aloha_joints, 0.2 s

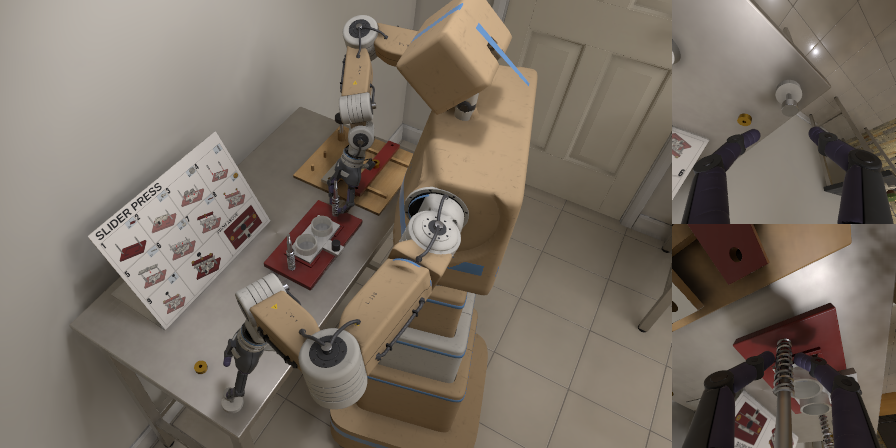R joints 92 16 -115 124 -57 -27 52, 306 -90 48, 20 23 -95, -76 65 0, 21, tips 0 -19 146, 0 19 146. L joints 102 77 -115 120 -68 -28 68, 367 488 97, 37 20 -91, -49 87 0, 56, tips 0 37 146, 0 -36 147. Torso joints 571. Base. Camera 3 922 1200, 19 -62 -76, -96 -29 0
[1.785, 1.350, -2.009, 2.090, -1.181, -0.486, 1.186, 0.44, 0.000, 0.037, 0.146, 0.000, -0.036, 0.147, 1.601, 0.285, -2.006, 2.161, -1.000, -0.472, 0.904, 0.17, 0.000, -0.019, 0.146, 0.000, 0.019, 0.146, 0.571, 0.000, 0.000, 0.000]

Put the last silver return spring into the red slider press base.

[1.785, 1.350, -2.009, 2.090, -1.181, -0.486, 1.186, 0.44, 0.000, 0.038, 0.146, 0.000, -0.036, 0.147, 1.666, 0.295, -1.969, 2.220, -1.044, -0.422, 0.971, 0.46, 0.000, -0.038, 0.146, 0.000, 0.038, 0.146, 0.571, 0.000, 0.000, 0.000]
